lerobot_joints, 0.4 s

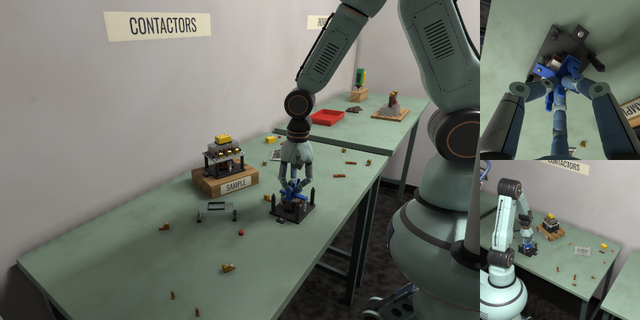R joints -15 14 131 -3 27 17, 333 95 78, 1 2 -100, 100 1 1, 6, tips 0 -10 146, 10 5 146, -10 6 146. Torso joints 286. Base. Camera 3 807 512, 54 -74 -41, -81 -58 -3
{"j1.pos": -14.9, "j2.pos": 14.1, "j3.pos": 131.4, "j4.pos": -2.5, "j5.pos": 26.5, "j6.pos": 16.6, "grip.pos": 4, "thumb_x.pos": 0.0, "thumb_y.pos": -9.5, "thumb_z.pos": 145.9, "index_x.pos": 9.7, "index_y.pos": 5.4, "index_z.pos": 146.5, "middle_x.pos": -10.3, "middle_y.pos": 5.8, "middle_z.pos": 145.9, "t1.pos": 285.8, "forward.pos": 0.0, "left.pos": 0.0, "turn_left.pos": 0.0}

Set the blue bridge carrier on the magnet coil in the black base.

{"j1.pos": -14.7, "j2.pos": 14.1, "j3.pos": 131.6, "j4.pos": -2.5, "j5.pos": 26.3, "j6.pos": 16.4, "grip.pos": 0, "thumb_x.pos": 0.0, "thumb_y.pos": -8.0, "thumb_z.pos": 144.8, "index_x.pos": 7.2, "index_y.pos": 4.0, "index_z.pos": 145.0, "middle_x.pos": -7.8, "middle_y.pos": 4.3, "middle_z.pos": 144.4, "t1.pos": 285.8, "forward.pos": 0.0, "left.pos": -0.1, "turn_left.pos": 0.0}
